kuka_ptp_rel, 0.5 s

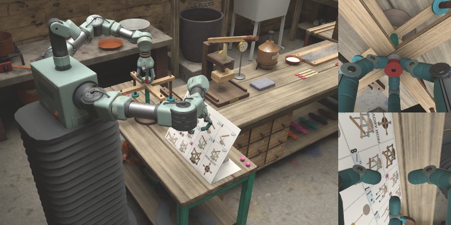R joints 104 67 -107 109 -118 102 56, 439 -388 991, -1 0 -100, -68 73 0, 42, tips 0 -29 133, 25 14 133, -25 15 133. L joints 106 23 -111 90 -102 91 -159, 535 110 1013, 0 0 -100, -97 23 0, 19, tips 0 17 146, 18 -9 146, -14 -9 146. Torso joints 401. Base. Camera -490 -1278 1959, 54 63 -56, 76 -65 -1

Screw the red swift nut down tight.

R: PTP_REL {A1 -0.01, A2 -0.06, A3 0.01, A4 -0.04, A5 0.00, A6 0.01, A7 0.01}
R: GRIP(42.2)
L: PTP_REL {A1 -0.67, A2 0.24, A3 1.09, A4 0.10, A5 -1.32, A6 1.03, A7 20.79}
L: GRIP(27.4)
L: SET_thumb({thumb_x 0.0, thumb_y 28.8, thumb_z 13.8})
L: SET_index({index_x 36.5, index_y -21.0, index_z 25.0})
L: SET_middle({middle_x -35.2, middle_y -16.4, middle_z 23.2})
